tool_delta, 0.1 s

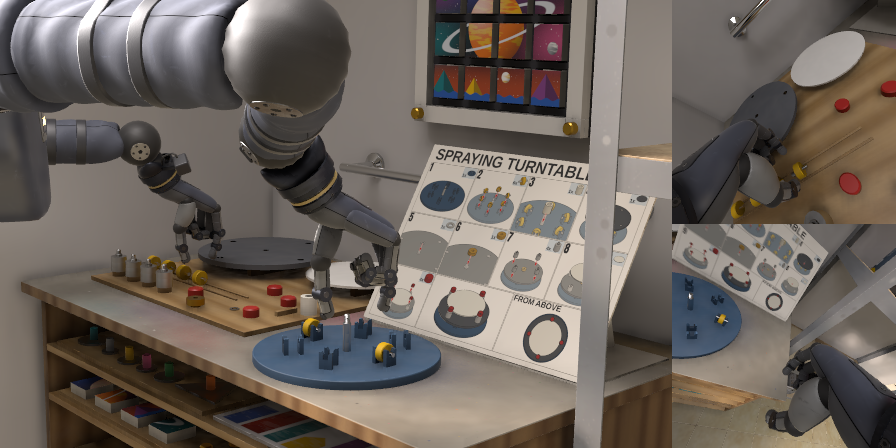R 26 309 1172, 0 100 0, 90 0 44, 36, tips 15 12 124, 15 81 125, 6 44 74, -10 40 66, -21 39 60. L -230 397 1826, 0 100 0, -76 0 -65, 24, tips 15 -20 125, 15 -74 125, 6 -43 74, -10 -40 66, -21 -40 60. Base. Camera 461, 0 18 98, 100 -1 0

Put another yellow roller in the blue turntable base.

R500500500500500500501t500500500i500500500m500500499r500500500l500500500 L500500507500499500501t500500500i500500500m500500500r500500499l499501500 B500500500
